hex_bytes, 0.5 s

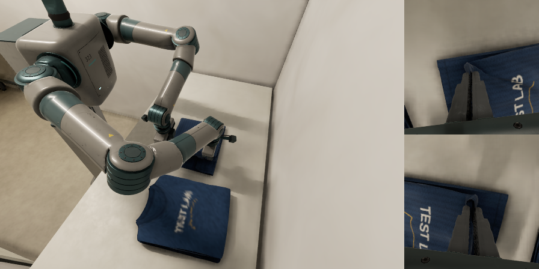R 67 764 513, 4 98 17, -27 18 -95, 8. L -137 763 571, 4 98 17, 27 -18 95, 4. Base. Camera 839, 3 76 65, 100 -4 0

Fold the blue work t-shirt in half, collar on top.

7FC8E48CF7B48077FEF007FF7168D184D8057FEFDB800800800
